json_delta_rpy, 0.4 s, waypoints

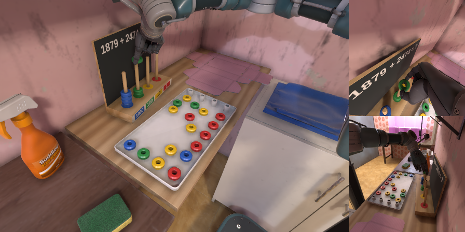R 653 43 184, 31 21 -93, 55 -84 0, 18, tips 15 24 124, 15 69 126, 7 44 66, -10 41 60, -22 40 54. Camera 170 425 457, 48 -59 -65, -74 -67 6

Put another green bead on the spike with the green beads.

{"arm": {"position": {"x": 2.3, "y": 5.7, "z": -5.4}, "grip": 0.03, "thumb": {"thumb_x": 0.8, "thumb_y": 5.9, "thumb_z": -1.0}, "index": {"index_x": 0.6, "index_y": -5.7, "index_z": -1.0}, "middle": {"middle_x": 0.0, "middle_y": 0.0, "middle_z": -0.1}, "ring": {"ring_x": -0.2, "ring_y": 0.2, "ring_z": -0.1}, "little": {"little_x": 0.4, "little_y": 0.0, "little_z": -0.2}}}
